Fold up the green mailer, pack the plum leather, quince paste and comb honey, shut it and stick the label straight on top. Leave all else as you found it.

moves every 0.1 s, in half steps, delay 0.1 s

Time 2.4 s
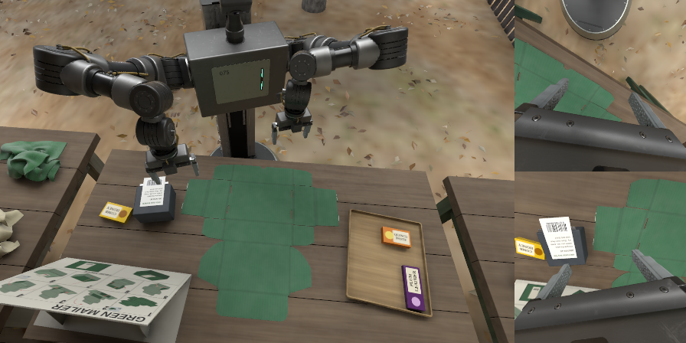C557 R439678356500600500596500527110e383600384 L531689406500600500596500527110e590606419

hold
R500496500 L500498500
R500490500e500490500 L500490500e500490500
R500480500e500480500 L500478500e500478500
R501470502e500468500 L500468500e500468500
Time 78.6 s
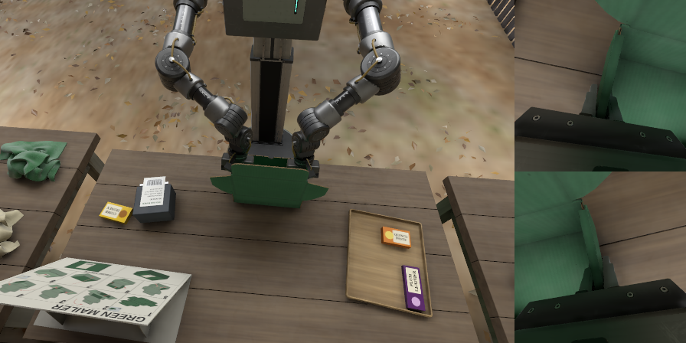C557 R482719372493593464401496509011e437629421 L542719367503594465400506508013e587618406

hold
hold
hold
hold
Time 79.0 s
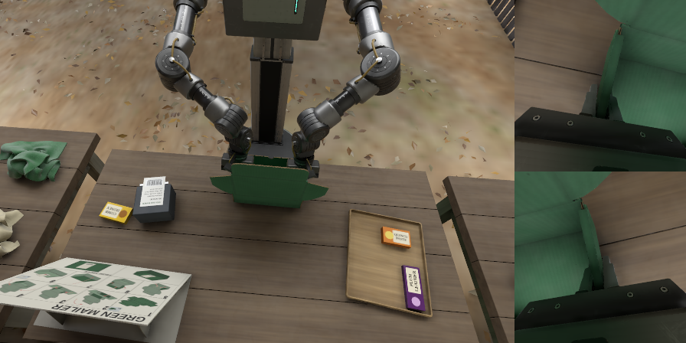C557 R482719373493593465401496509011e437629421 L542719367503594465400506508013e587618406

R501540494 L498540494
R499544496 L499544493
R499548496 L499548493
R498550494 L502550493
hold
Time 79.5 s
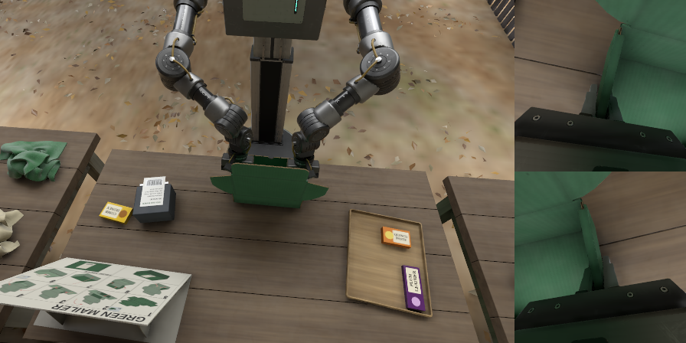C557 R482719373493593465401496509011e437630422 L542719367503594465400506508013e587618407

hold
L501548492
hold
hold
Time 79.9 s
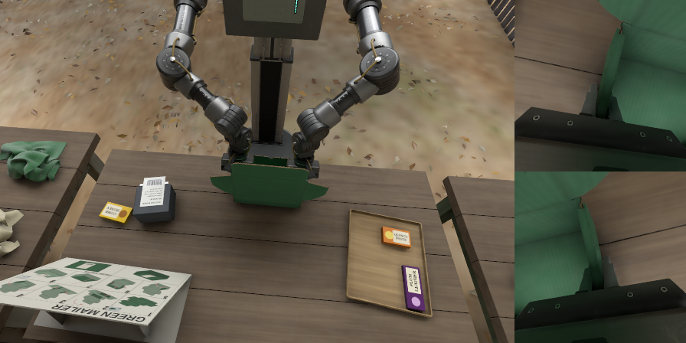C557 R482719373493594466401496509011e437630422 L542720367503594466400506508013e587619407

hold
hold
hold
hold
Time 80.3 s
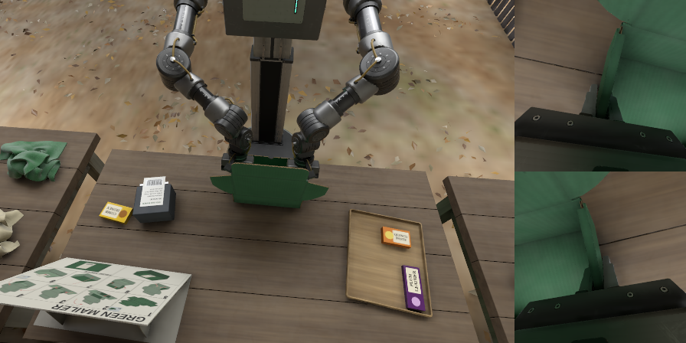C557 R482719373493594466401496509011e437630421 L542720368503594466400506508013e587619407

hold
hold
hold
hold
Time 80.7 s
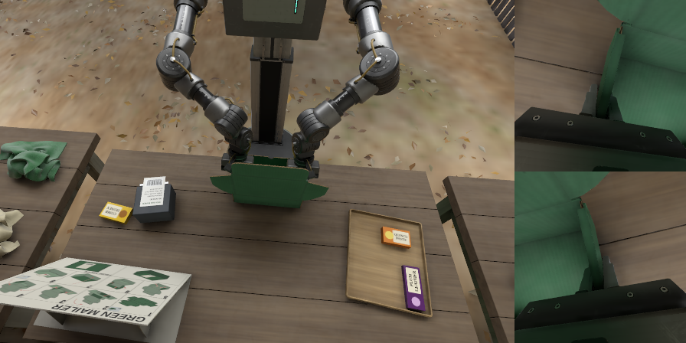C557 R482719373493594466401496509011e437630421 L542720368503594466400506508013e587619407

hold
hold
hold
hold
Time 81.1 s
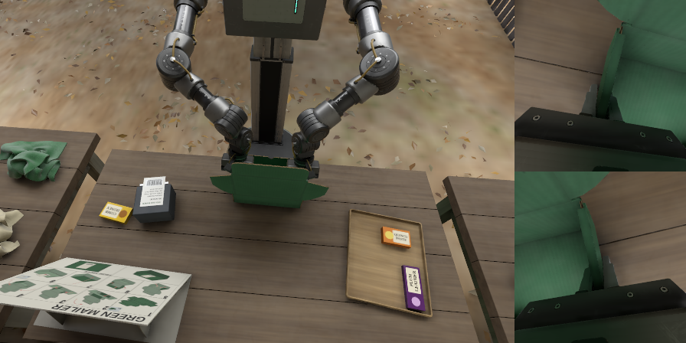C557 R482719373493594466401496509011e437630421 L542720368503594466400506508013e587619407

hold
hold
R497546493
R497546493488498507494 L501546492486500499494
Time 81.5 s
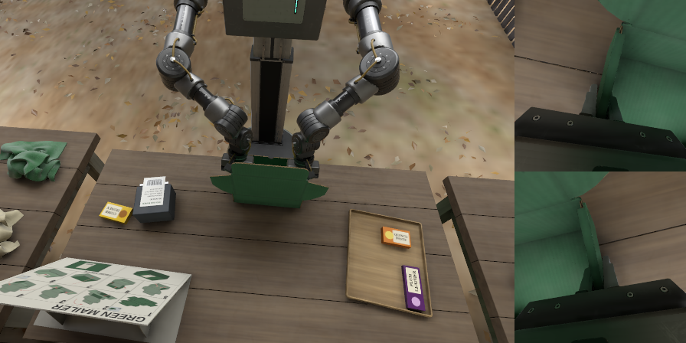C557 R482719373493594466401496509011e437630421 L542720368503594467400506508013e587619407

R497546493488498507494 L501546492486500499494
R497546493489498506494 L501546492485502497494
hold
R497546493488496510495 L502546490
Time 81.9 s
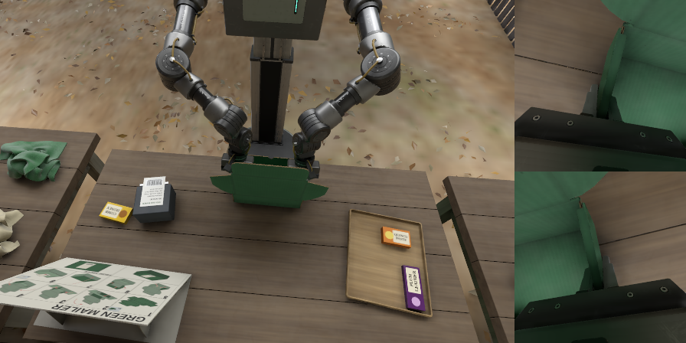C557 R482719373494594466401497510010e437630422 L542720368501594467400504507011e588619407

R497546493488496510495
R497546493488496510495
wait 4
R499524493489496512521 L498524491485504494519
R502502493488496510525 L497502493485504494523
R503484495488496504500 L497484493484504500500
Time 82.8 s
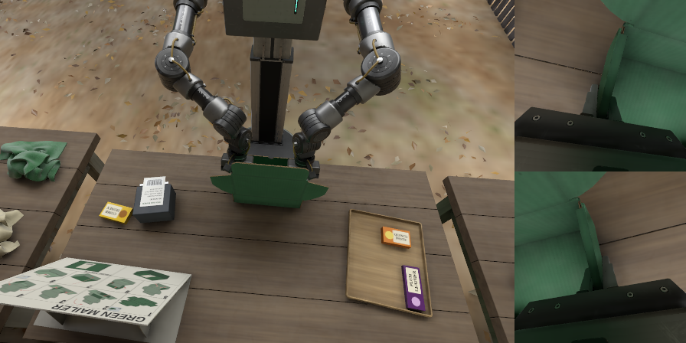C557 R482719373494594466401497510010e436630422 L542720368501594467400504507011e588619407

R502472496487498497500 L496470495485502504500
R497476500 L500476500
R498486501494500499500
L500500500497500500500
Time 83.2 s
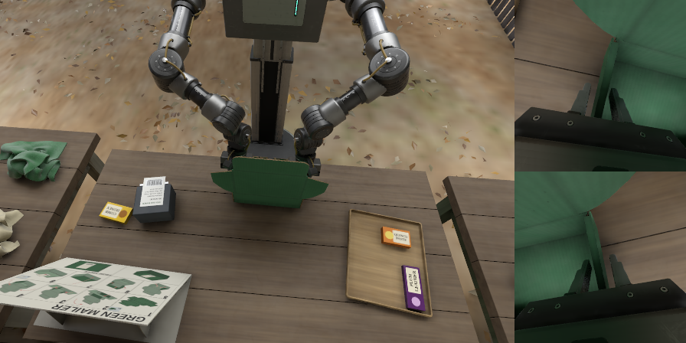C557 R482715372496592462400499508035e432628421 L542715367499593462400502508034e592615406

hold
hold
hold
L500502503
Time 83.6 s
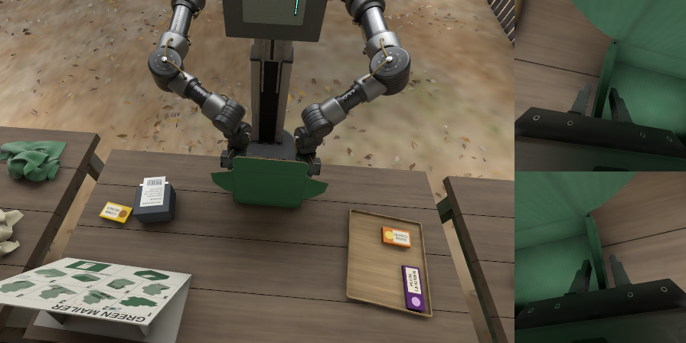C557 R482715372495592461400499508035e432627422 L542715367499592461400502508034e592615406

hold
hold
hold
hold
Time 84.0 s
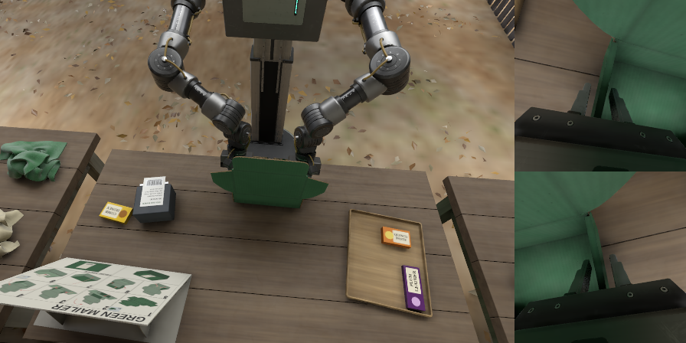C557 R482715372495592461400499508035e432627422 L542715367499592461400502508034e592615406

hold
R500504503 L503502503
R498504504 L504502505
L503502503
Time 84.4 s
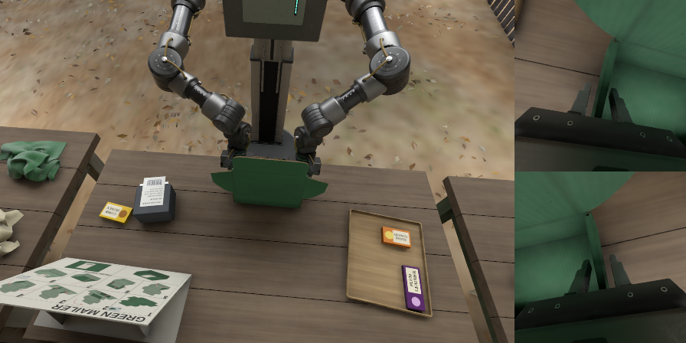C557 R482715373495592461400499508035e432628422 L542715367499592461400502508034e592615406

hold
hold
R501458514 L501456517e506464495
R504416533e484448487 L506410533
R503398549e486416480 L518394545
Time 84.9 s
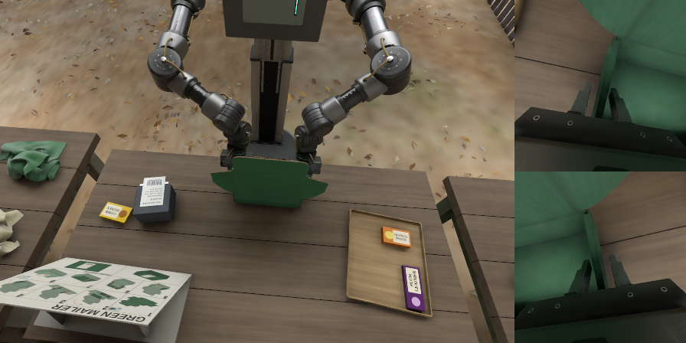C557 R482713374495592461400499508035e431626421 L542713369499592461400502508034e593613406

R496408562e489402480 L535410544502502499500
R463436566506492501500e461400493 L568448512504502499500
R428466563511484501500e420432513 L598484475507502499500
R403486558513480500500e390462532 L614506454507502499500
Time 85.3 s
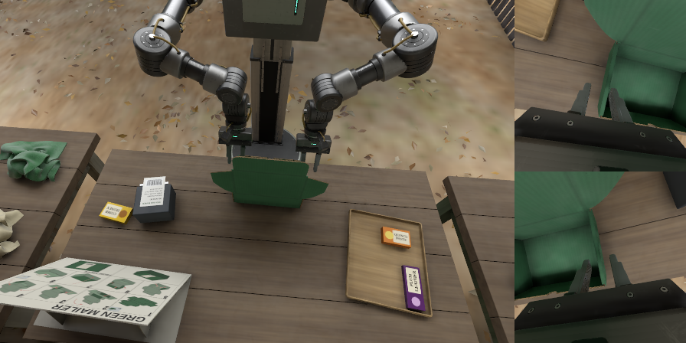C557 R480694385497592461400499506035e427608418 L549695375498592461400502509034e603600407

R397492557512480498500e378482547 L613508452506502501536
R397492557510480500500 L613508452506502501500
R397490557510480500500 L613506455506504501500
R399490556510478500500 L616508455
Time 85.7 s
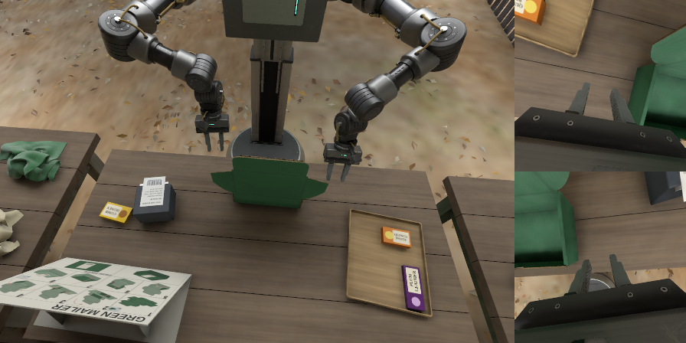C557 R460692397502595468400499492035e404603427 L572696365498594466401501510045e621599413

R406492553510480500500 L614508454504502499500
R440496533507486499500 L613508452504502499500
L610508452506504501500
L614510454
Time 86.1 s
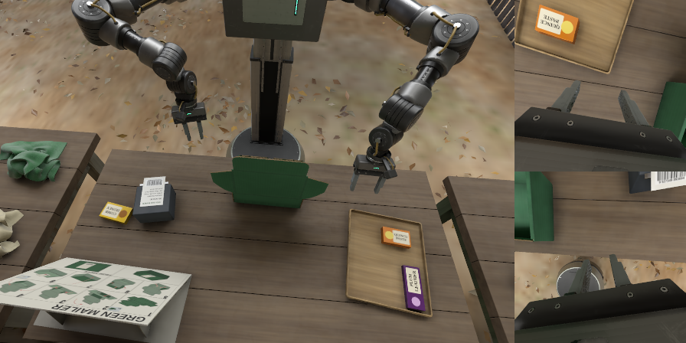C557 R443690407506596474402500479035e384601442 L595697356497595469401501512070e630600418

L613510452504502499500
L614508454504502499500
L603504455506502501500
L564502471
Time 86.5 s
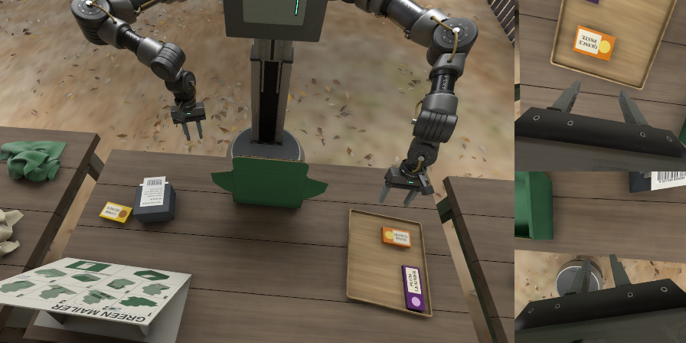C557 R443690407506597475402500479035e384601442 L619699346496596473401500515070e630603419

L523500487
hold
L501500502499500498500
hold
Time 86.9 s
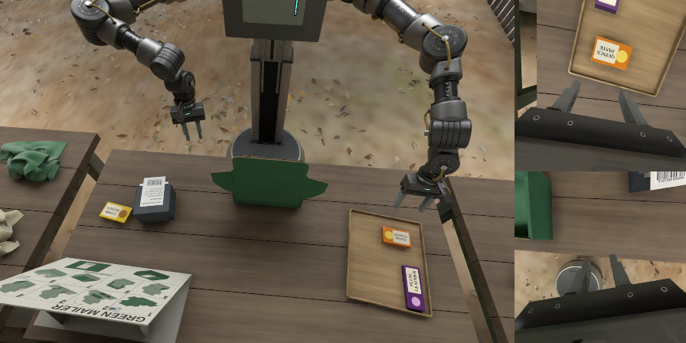C557 R443690407506597475402501479035e384601442 L627700342496597475401499515070e626606416

R498500501
B503500500
B512500500
B525500500
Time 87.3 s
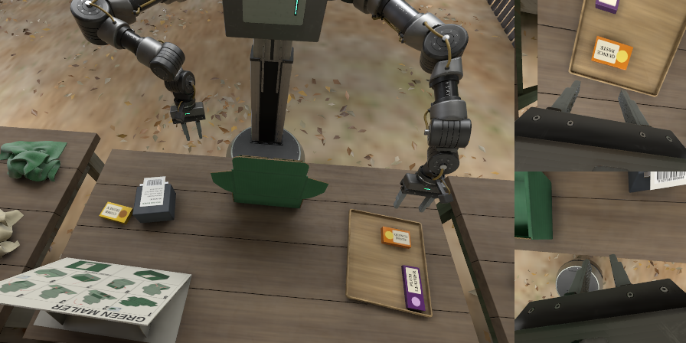C557 R442690407506597474402501479035e384601441 L627699342496597474401500515070e627605416

B538500500
L498508491 B548500499
B555500499
B559500499
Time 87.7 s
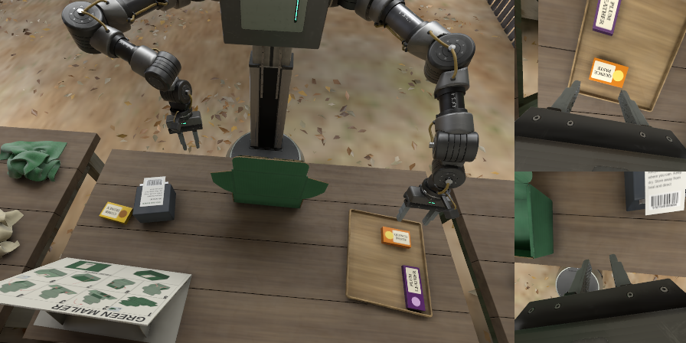C557 R441690392506596474402500479035e383601427 L626699327496597474401500515070e626605401

B560500499
B558500499
B554500499
B546500500
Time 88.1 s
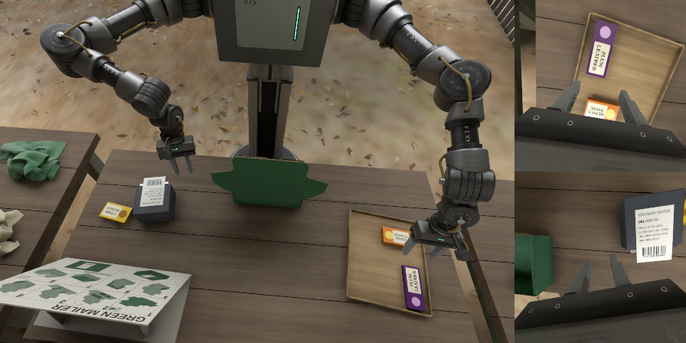C557 R439690366506597475402501479035e380601401 L623700301496597474401500516070e623605375

B537500500
B524500500
B512500500
hold
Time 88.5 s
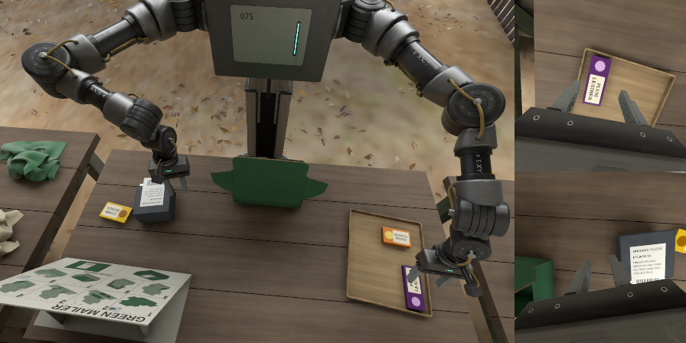C557 R437691349506597475402501479035e379601385 L621700283496597475401500516070e621605359

hold
hold
hold
hold
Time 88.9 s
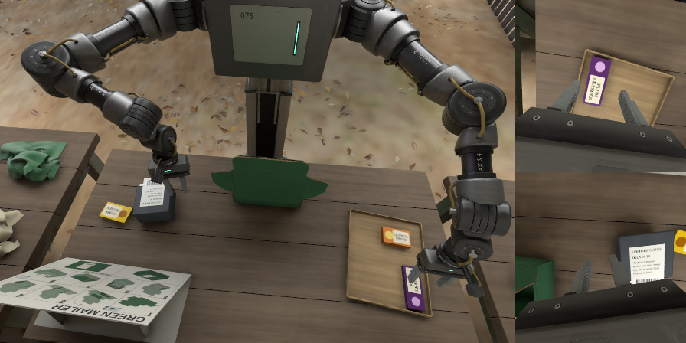C557 R437690350506596474402500479035e379601385 L621699284496597474401500516070e621605358

hold
hold
hold
hold
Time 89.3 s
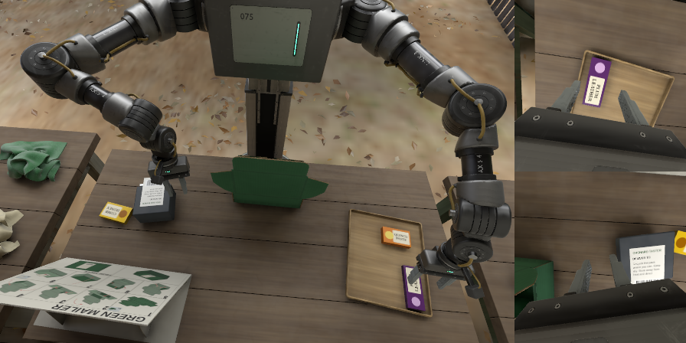C557 R437690349506597475402501479035e379601384 L621700284496597474401500516070e621605358

hold
L504536502500500500497
L507570505500502500500
L505592506
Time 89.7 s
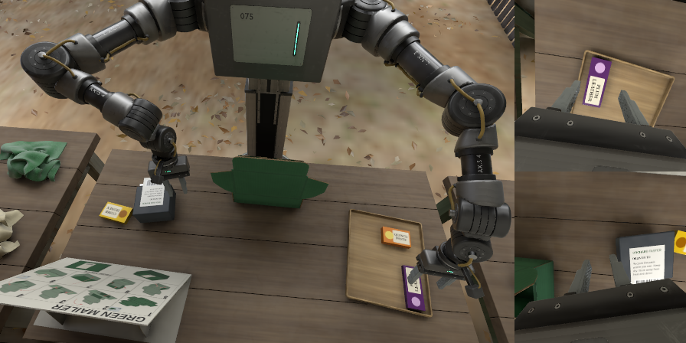C557 R437690349506597475402501479035e379601384 L622701284496597474401500516069e621607358

L503586503
L501562502
L500532500500500500497
L499510498
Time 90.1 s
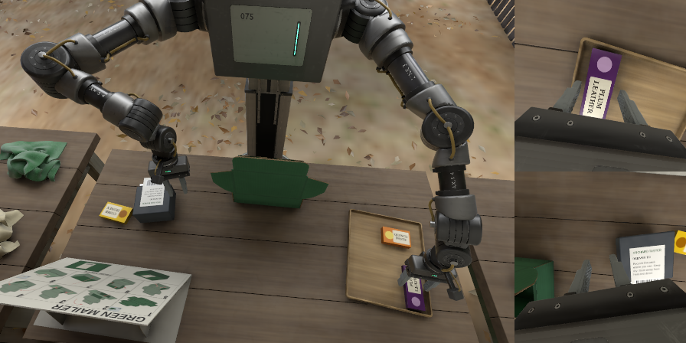C557 R437690349506597475402500479035e379601385 L622718285496597475401500517067e614621357

L498506501500500500497
hold
L502500499500500500497
hold
